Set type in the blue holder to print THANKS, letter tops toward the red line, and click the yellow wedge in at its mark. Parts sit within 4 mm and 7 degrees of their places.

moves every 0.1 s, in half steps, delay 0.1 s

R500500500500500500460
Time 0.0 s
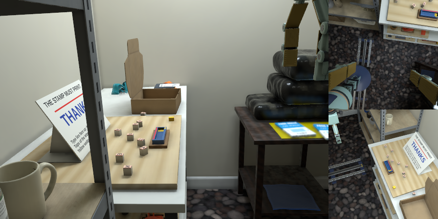C516 R573530406500600500507500600176e629357352

R496504506500490500460
R491510519500474500460
R484520539500464500460
R476528558500460500460
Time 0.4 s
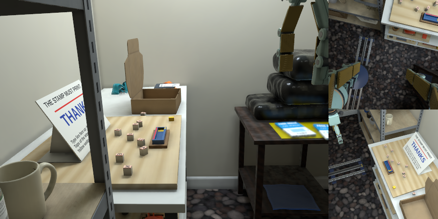C516 R572532409500600500495500600149e628358353

R467538576500462500460
R462546591502464500460
R460550597502466502460
R458548597502468502460
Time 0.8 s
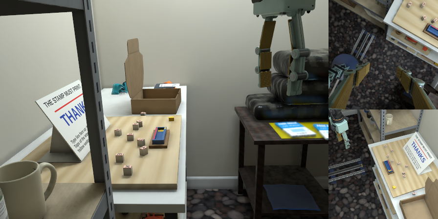C516 R565540425501600499467502594091e621367365

R458548597504470502460
R458550597504470504460
R458550597504470504500
R458550599504472504500
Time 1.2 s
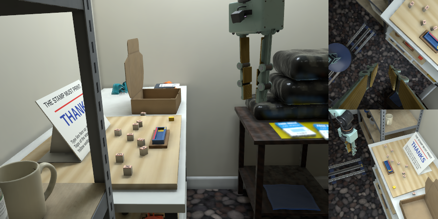C516 R556550445501600498447503584034e612382381

R456548599504472504500
R458548599506470504500
R460550597506468504500
R458550597506466504500
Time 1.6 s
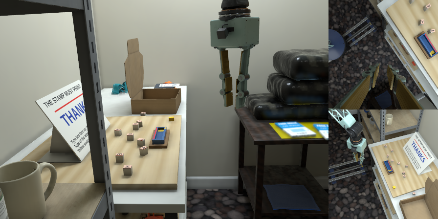C516 R547560466501600498429502571030e605398395

R460546593504464504500
R463540582504462504500
R472532564506460504500
R481524543506462504500
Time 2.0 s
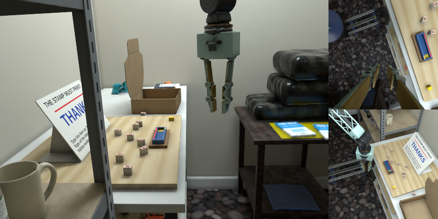C516 R539569484501600498413502549030e599417408

R490510525504472504500
hold
R500500502504496502500
hold
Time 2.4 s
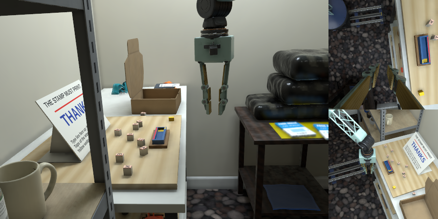C516 R537572488500600499406501534030e598423411

R500500500
B503500500
B510500500
B520500500
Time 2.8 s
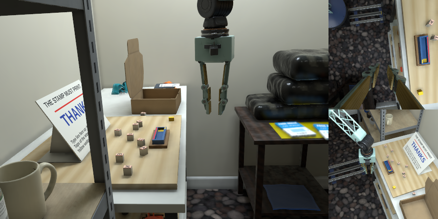C516 R537571488500600500406500533030e598422410

B530500500
B539500500
B547500499
B553500499
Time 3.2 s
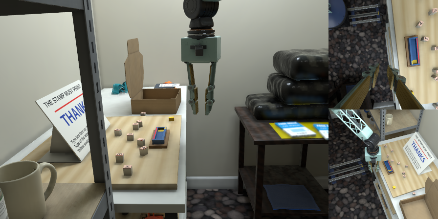C516 R523571489500600500406500533030e586422411

B559501499
B563501500
B565500500
B566500500
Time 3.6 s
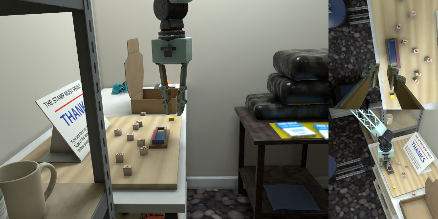C516 R498571491500600500406500534030e562422413

B566500499
B564500499
B559501499
B554501500
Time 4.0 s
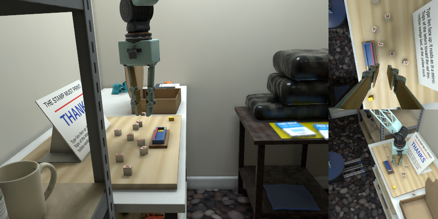C516 R471572494500600500406500534030e535422415

B547500500
B540500500
B531500500
B522500500
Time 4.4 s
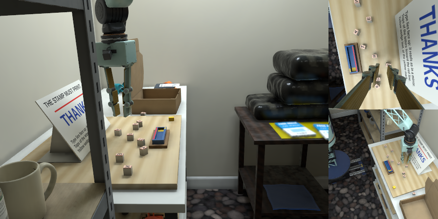C516 R452572495500600500406500534030e514423417

B512500499
hold
hold
hold
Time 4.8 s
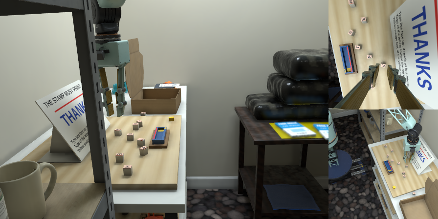C516 R448572496501600500406500534030e508423417

hold
hold
R498524498500504500500
R496548496500510500500
R494564494
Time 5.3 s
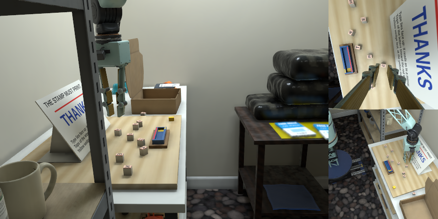C516 R448573495500600500406500535030e508423417

R496558494
R496542498
R498528500
R500520498
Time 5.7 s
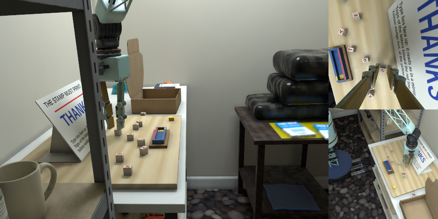C516 R447585495500600500408500538030e505430420

R500518498
R500512500
hold
R500500502
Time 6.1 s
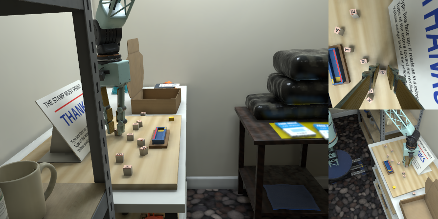C516 R447588494500600500408500538030e505432421

R500500500500500500470
hold
R500500500
hold
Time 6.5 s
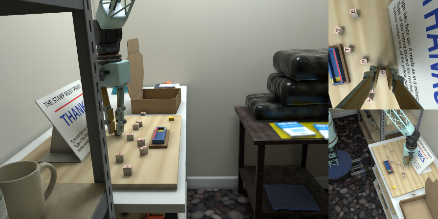C516 R447588494500600500408500538021e505432421

hold
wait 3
R500486500500504500500
R500472500500508500500
R502466498500520500500
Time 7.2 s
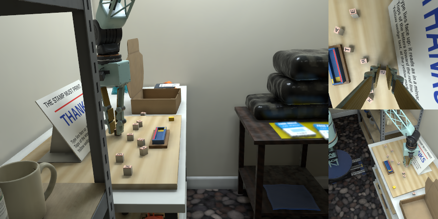C516 R447588495500600500408500539021e505432420

R504476498500532500500
R508484496498538500500
R510484495498540500500
R512484495498540500500
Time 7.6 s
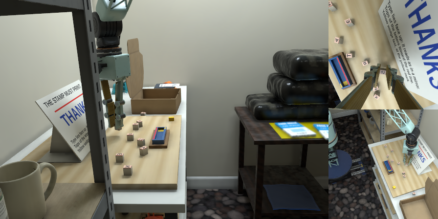C516 R448582494500600500418500557021e506427419

R512484493500538498500
R515486491500538498500
R517488489500538498500
R519488491498538500500
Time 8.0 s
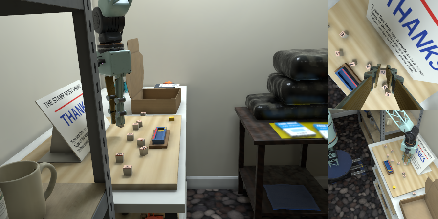C516 R451579493500600500438500578021e508423418

R519486489498538500500
R523490487498538500500
R523492487500538498500
R525492486500540498500
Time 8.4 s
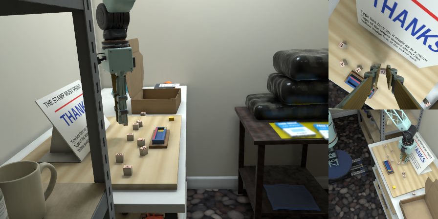C516 R455576490499600500462500593021e511418416

R525490486498540498500
R527492484498538498500
R527494484498538500500
R527494484500538500500
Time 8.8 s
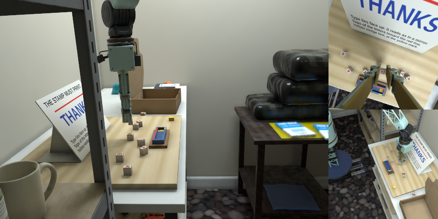C516 R460575487500600500491500600021e514414415

R529494486500538498500
R529496484498538498500
R529498484498538498500
R529496484498538500500
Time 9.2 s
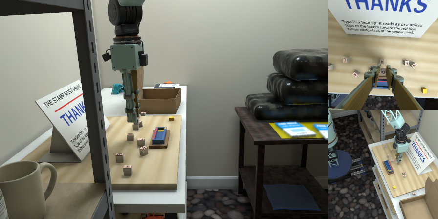C516 R466574484500600500519500598021e517409413

R529498484500540498500
R529500484500540498500
R525500484500538498500
R527500484498538500500
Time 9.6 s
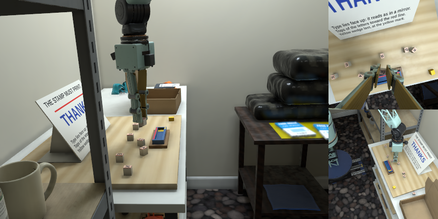C516 R473573481500600500547500588021e520405412

R525500486498538500500
R527502486498538498500
R525502486500538498500
R523502487500540498500
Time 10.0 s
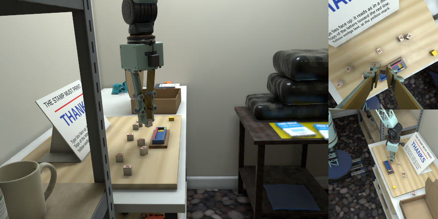C516 R478574478500600500570500572021e523402412

R521502489500540500500
R519504489498538500500
R517506491498538500500
R515506491500538498500
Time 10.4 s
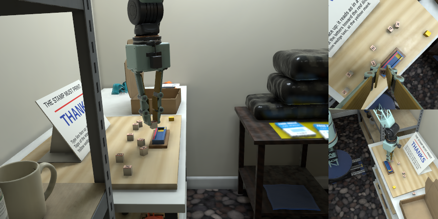C516 R483574475500600500587500549021e525400411

R515506491500538498500
R512506493500538500500
R510506495500538500500
R508508496500538500500
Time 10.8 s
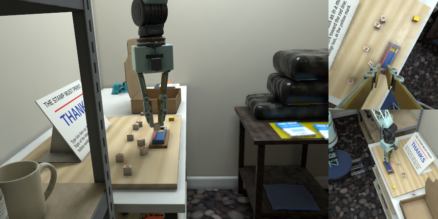C516 R486575474500600500598500522021e526399411

R506508496500538500500
R504514498500528500500
R502518500500516500500
R500514500
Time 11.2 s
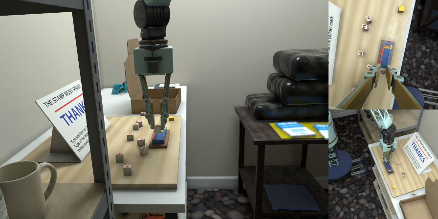C516 R487577473500600500600500496021e526400412

hold
R500498500500500500500
hold
R500502500
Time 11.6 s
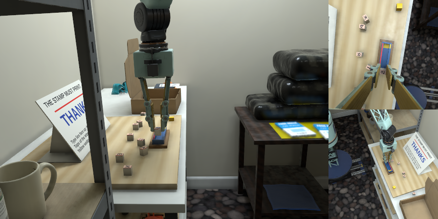C516 R487579473500600500600500494021e526401412

R500508500500498500500
R500514500
R500520500
R500520498
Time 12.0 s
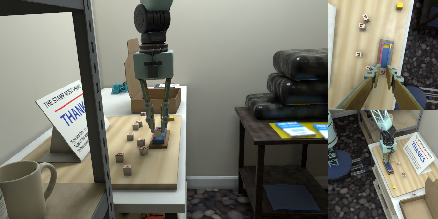C516 R487581473500600500600500494021e526402413

R500518496
R500514494
hold
hold
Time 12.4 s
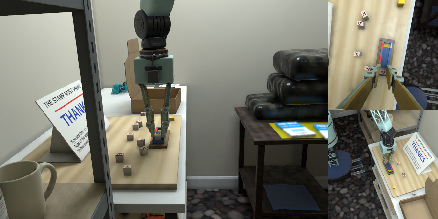C516 R487584472500600500600500494021e525404414

hold
R500502500500500500510
R500502500500500500509
hold
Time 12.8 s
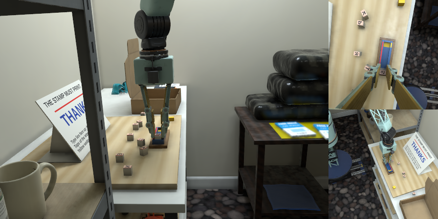C516 R487584472500600500600500494021e524404414

hold
hold
hold
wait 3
R500484500502502500500
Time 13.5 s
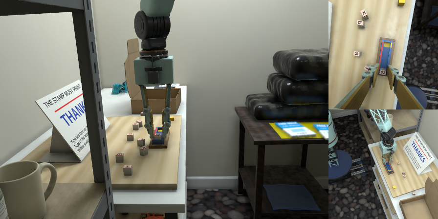C516 R487585472500600500600500494030e524404414

R498470502504504498500
R496464506508514496500
R491470515513522491500
R486474527517528489500
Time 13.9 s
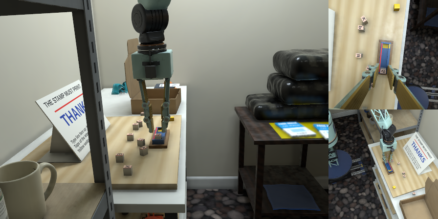C516 R487579473502600504599499487030e525401411

R480478539517530487500
R475484556519530487500
R472486564519530487500
R468488572521530489500
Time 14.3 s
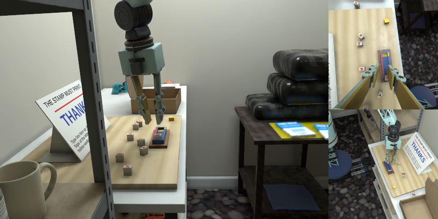C516 R482575482512598514594494466030e519401408

R467494578521530489500
R465498582521530487500
R465500582523530487500
R467506580523530487500
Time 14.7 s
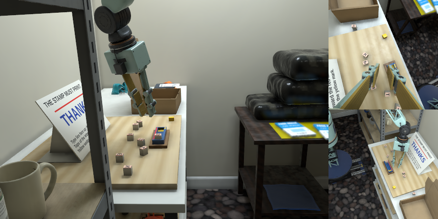C516 R475573498525594522583491445030e511412411

R469508574523530489500
R472514568523528489500
R476516558523528487500
R479520545525528486500
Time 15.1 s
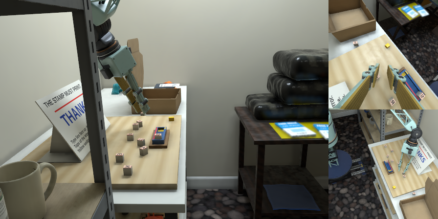C516 R469574513538589527567494426030e501430416

R484524533523528489500
R491526517517520491500
R497528508512510493500
R500518500
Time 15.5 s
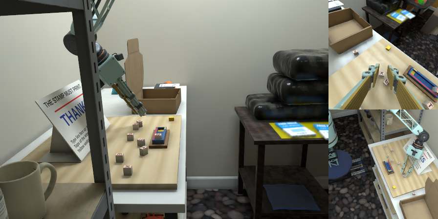C516 R466579519549582529552499415030e493448419

hold
hold
hold
R502516504
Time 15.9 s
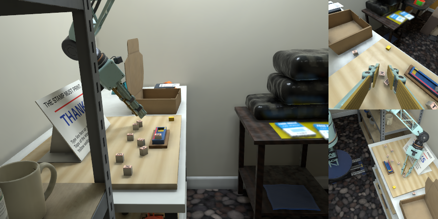C516 R466581519550581531552500415030e491450418

R504530504500498500500
R502534504
R500522500
R498512500
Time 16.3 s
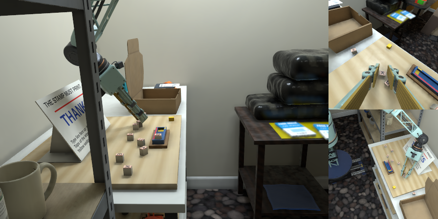C516 R467586519550581531553500415030e491453419

R500508500
hold
R500500500500500500470
hold
hold
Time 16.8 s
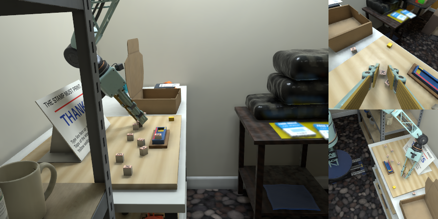C516 R466587519550581531553500415030e491454420

hold
hold
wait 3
R500482498502498500500
R502466496504494498500
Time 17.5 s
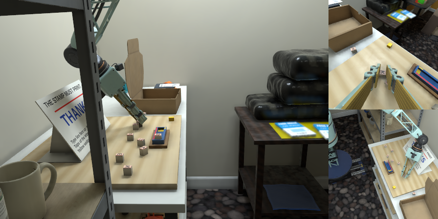C516 R466587519550581531553500415021e491454420

R503458486510484493500
R509462477513474487500
R514466463515470483500
R519468453511468485500
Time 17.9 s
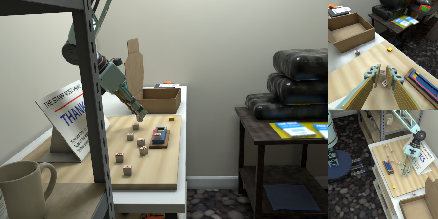C516 R467580517549576542562503422021e490443414

R524474442505466486500
R530476434501466488500
R532482428497466490500
R535486424496466492500
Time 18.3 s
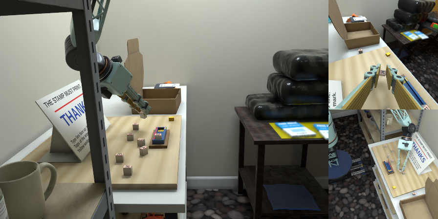C516 R472574505542568560581501441021e491425403

R539492421492466495500
R541496421488468497500
R541500423484468499500
R538506430480468501500
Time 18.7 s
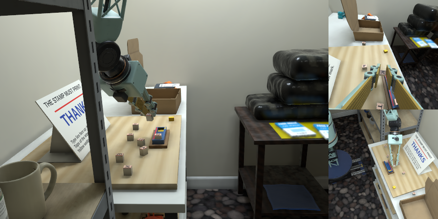C516 R480572489527569567594497465021e496409395

R534512442478470505500
R529520456477474509500
R520524475483482509500
R509526491488488507500
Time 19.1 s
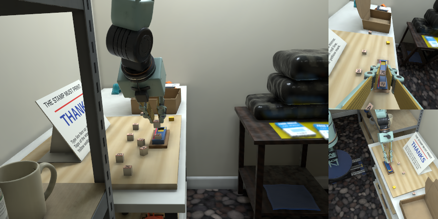C516 R486574476510577563599497488021e506398394

R502518502
hold
hold
hold
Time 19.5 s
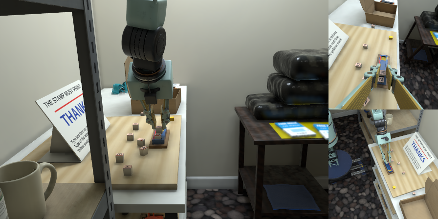C516 R488578474504580559600500494021e510398397

hold
hold
R498508498
R496516496500502500500
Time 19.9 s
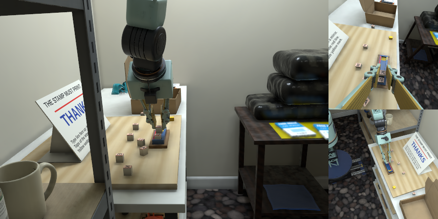C516 R488578475504580559600500493021e510398397

R496520496
R498522498
R500518496
R500514496
